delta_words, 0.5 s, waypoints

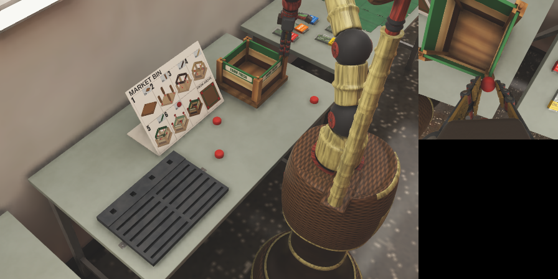R 332 1296 1698, 0 100 0, 24 0 97, 35. Base. Camera 2306, 0 75 67, 100 0 0

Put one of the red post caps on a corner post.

R down 12 away 1 close 12
